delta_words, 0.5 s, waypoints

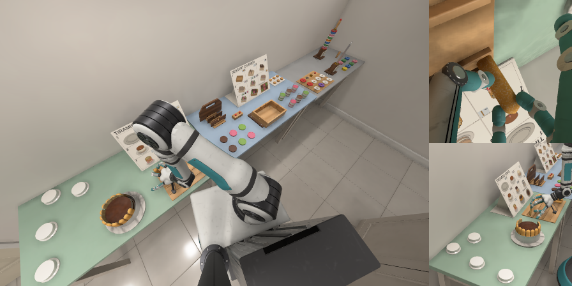R -331 820 315, -77 54 33, -48 -84 25, 39, tips 0 -26 145, 94 -30 143, 18 21 146, -19 22 145, -94 -30 143. Base. Camera 888, 0 84 54, 100 0 0

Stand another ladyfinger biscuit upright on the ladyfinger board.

R right 2 down 6 tipaway 0 open 12t500494502i517494488m501505502r500504502l483494488
